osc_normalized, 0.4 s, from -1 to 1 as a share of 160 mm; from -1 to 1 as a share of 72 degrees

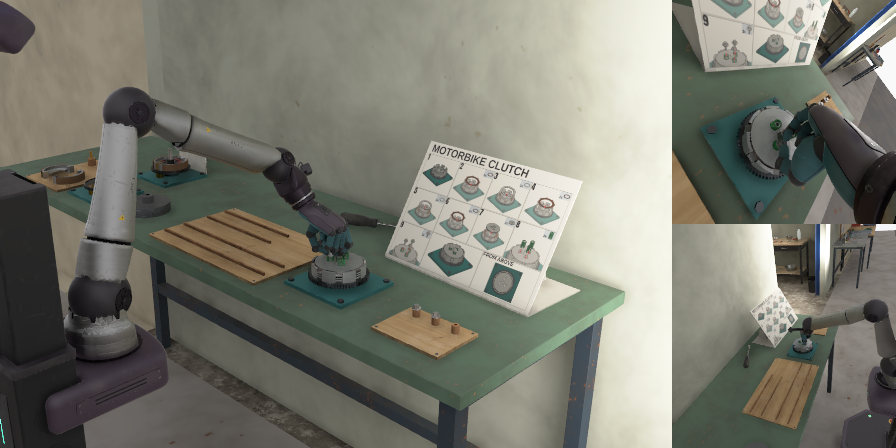R 561 -113 60, 0 1 -100, 46 -89 -1, 0, tips 16 36 105, 19 57 106, 6 45 63, -10 43 56, -22 42 51. Base. Camera -635 -1314 787, 66 66 -36, 70 -71 0

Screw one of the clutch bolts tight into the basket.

[-0.004, 0.007, -0.002, -0.003, -0.002, -0.082, 1.00, 0.000, 0.000, 0.000, 0.000, 0.000, 0.000, 0.000, 0.000, 0.000, 0.000, 0.000, 0.000, 0.000, 0.000, 0.000, 0.000, 0.000, 0.000]
